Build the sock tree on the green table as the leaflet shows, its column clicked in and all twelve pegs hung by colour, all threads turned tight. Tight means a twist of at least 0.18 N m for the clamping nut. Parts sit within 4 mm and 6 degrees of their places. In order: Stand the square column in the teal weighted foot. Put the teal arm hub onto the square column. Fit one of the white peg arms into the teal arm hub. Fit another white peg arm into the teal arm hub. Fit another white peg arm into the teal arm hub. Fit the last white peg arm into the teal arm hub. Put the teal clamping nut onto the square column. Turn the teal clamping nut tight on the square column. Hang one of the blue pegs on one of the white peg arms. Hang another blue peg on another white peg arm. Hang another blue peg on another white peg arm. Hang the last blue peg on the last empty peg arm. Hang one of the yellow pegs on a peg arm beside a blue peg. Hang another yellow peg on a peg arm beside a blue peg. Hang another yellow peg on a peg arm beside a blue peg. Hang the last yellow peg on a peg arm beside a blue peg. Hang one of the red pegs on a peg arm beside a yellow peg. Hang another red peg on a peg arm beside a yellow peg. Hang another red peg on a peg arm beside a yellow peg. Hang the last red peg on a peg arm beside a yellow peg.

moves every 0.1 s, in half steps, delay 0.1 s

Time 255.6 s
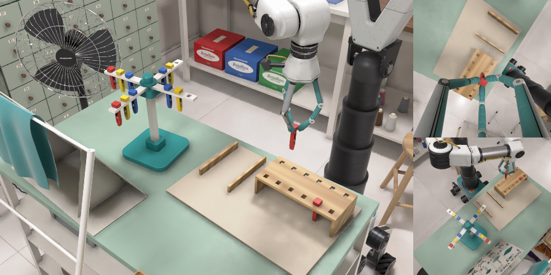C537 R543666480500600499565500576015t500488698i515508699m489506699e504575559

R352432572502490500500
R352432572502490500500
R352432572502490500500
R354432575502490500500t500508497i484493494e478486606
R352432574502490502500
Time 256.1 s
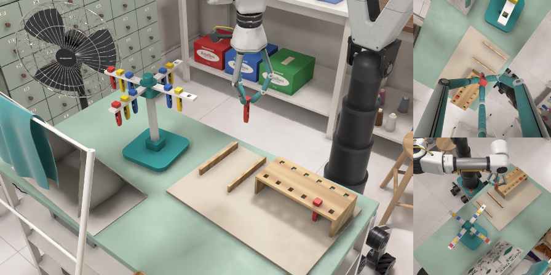C537 R513653494501600500559500581015t500488698i515508699m489506699e496573581

R352432572502490502500
R356436571500490502500
R367444567500492500500
R398470552
R435496534
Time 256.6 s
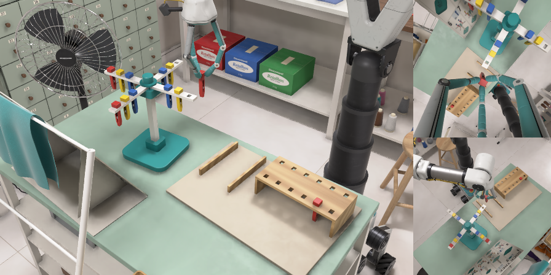C537 R486642508501600499554500584015t500488698i514508699m489506699e495572596

R467510515502498502500
R487512506
Rt500508498m516494494
hold
hold
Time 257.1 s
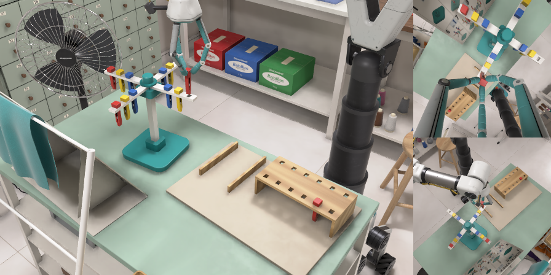C537 R481644510500600500554500584015t500488698i514508699m489507699e494573598

hold
R504502503
R505506505
R505514505
R506520503
R504518499
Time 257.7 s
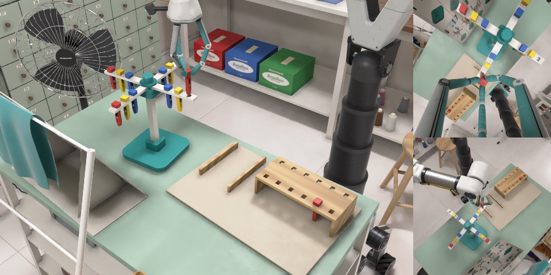C537 R481645510500600500554500584015t500488698i515508699m489507699e494574598

R504510499
hold
hold
hold
R502496502i483494494
R502486502
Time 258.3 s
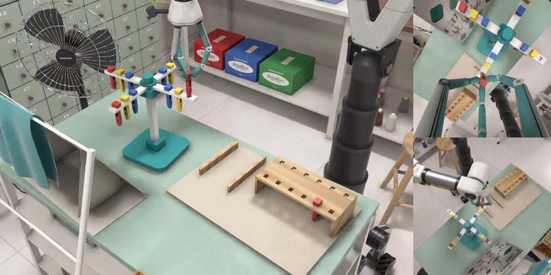C537 R482646510500600500554500584015t500488698i514508699m489507699e494574598

R502484502
R504484501
hold
hold
hold
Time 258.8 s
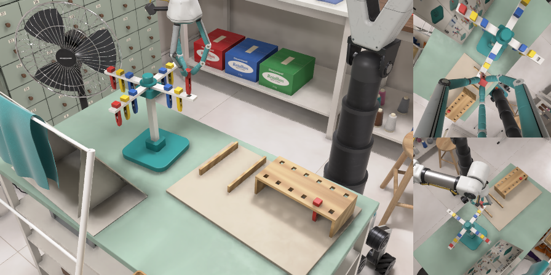C537 R482644510500600500554500584015t500488698i514508699m488507699e494574598

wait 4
Rt500507498m517495494
hold
hold
R504500499
R505502495
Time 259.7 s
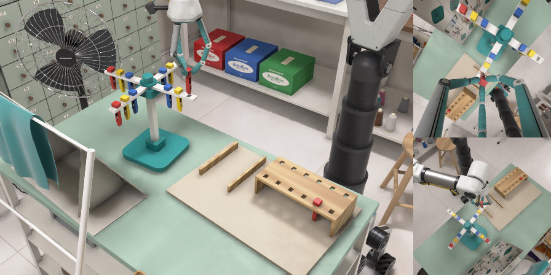C537 R482644510500600500554500584015t500488698i514508699m489507699e494573598

R505512495e500500498
R503518496
R502518498
hold
hold
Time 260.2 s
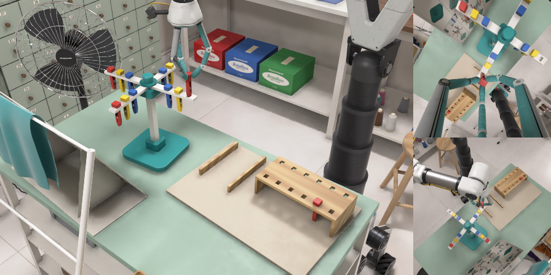C537 R482647510500600500554500584015t500488698i514508699m489507699e494574598

hold
hold
R504522499
R504548499
R502574498
R502580498
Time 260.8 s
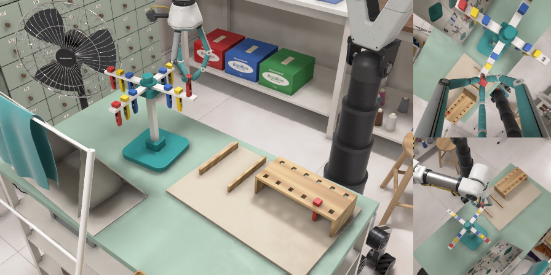C537 R482652510500600500554500584015t500488698i514508699m489507699e494576597

R502562500
hold
hold
hold
hold
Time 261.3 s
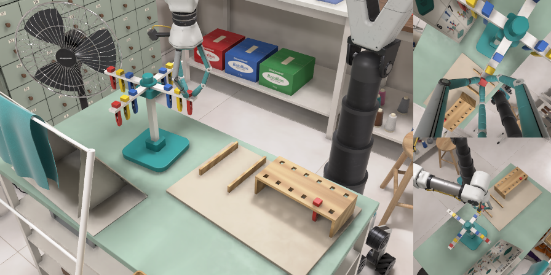C537 R482661510500600500554500584015t500488698i514508699m489507699e493580597

Rt500505498i487495495m513496495
R504496499t500502500i496498499m504499499
R504494499t500499500i501500500m499500500
Rt500499500i501501500m499501500
R504492499t500498500i501501500m499501500
R504486499t500498500i501501500m498501500
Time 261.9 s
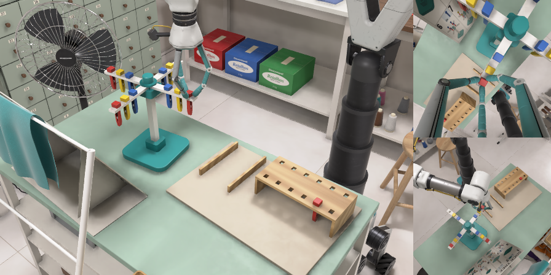C537 R482661509500600500554500584019t500487699i516509699m487508699e493580597

R507464497t500493500i505503500m494503500
R516446490t500490500i507505500m492505500
R548458466500502500500t500491501i506503500m493504500
R588488438500504500500i502501500
R618524412500506500500e510498418
